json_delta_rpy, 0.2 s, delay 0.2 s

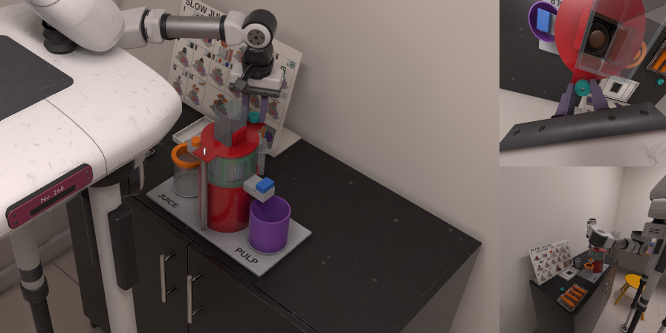R 645 -3 265, 0 0 -100, -51 86 0, 27. Base. Camera -380 -844 1267, 58 48 -66, 67 -74 5

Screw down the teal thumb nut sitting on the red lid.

{"arm": {"position": {"x": 0.3, "y": -0.4, "z": -0.1}, "rotation": {"roll": 0.1, "pitch": 0.3, "yaw": -25.4}, "grip": 0.20}}
